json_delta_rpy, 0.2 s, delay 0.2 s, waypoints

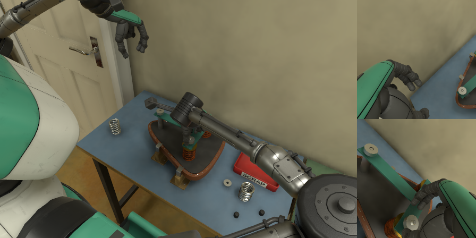R 479 -100 982, 0 -1 -100, 98 18 0, 42, tips 17 17 125, 23 74 125, 6 74 125, -10 40 66, -21 39 60. L 501 123 1196, 1 0 -100, -98 20 -1, 40, tips 15 -20 124, 24 -74 125, 6 -75 125, -10 -40 66, -22 -39 59. Base. Camera 37 -315 1514, 63 37 -69, 53 -85 2

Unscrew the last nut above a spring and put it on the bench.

{"right": {"position": {"x": -7.2, "y": -4.4, "z": -1.4}, "rotation": {"roll": 0.3, "pitch": 0.3, "yaw": 0.2}, "grip": 0.42, "thumb": {"thumb_x": -2.9, "thumb_y": 2.2, "thumb_z": -0.2}, "index": {"index_x": 0.0, "index_y": 0.5, "index_z": 0.0}, "middle": {"middle_x": 0.0, "middle_y": 0.2, "middle_z": 0.0}, "ring": {"ring_x": 0.0, "ring_y": 0.0, "ring_z": 0.2}, "little": {"little_x": 0.3, "little_y": 0.0, "little_z": 0.0}}, "left": {"position": {"x": 0.6, "y": -0.4, "z": -0.7}, "rotation": {"roll": 0.1, "pitch": 0.1, "yaw": 0.3}, "grip": 0.42, "thumb": {"thumb_x": 0.1, "thumb_y": 0.3, "thumb_z": 0.0}, "index": {"index_x": 0.0, "index_y": -0.3, "index_z": 0.0}, "middle": {"middle_x": 0.0, "middle_y": -0.2, "middle_z": 0.0}, "ring": {"ring_x": 0.0, "ring_y": -0.1, "ring_z": -0.1}, "little": {"little_x": 1.0, "little_y": 0.4, "little_z": 0.5}}}
